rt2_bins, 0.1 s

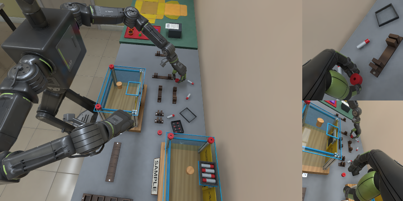R 395 -327 312, 4 8 -100, 43 90 9, 33, tips 14 22 124, 23 71 125, 7 71 125, -10 40 66, -22 39 60. L 651 169 54, 0 0 -100, -90 43 0, 20, tips 14 -26 124, 25 -61 127, 7 -62 125, -10 -41 58, -21 -40 53. Base. Camera 519 -572 892, -3 55 -83, 100 10 3

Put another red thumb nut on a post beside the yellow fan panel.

0 128 128 128 128 128 128 167 128 128 128 128 128 128 128 128 128 128 128 128 128 128 128 121 126 145 128 128 123 241 128 128 128 128 128 128 128 128 128 128 128 128 128 128 128 128 128 128
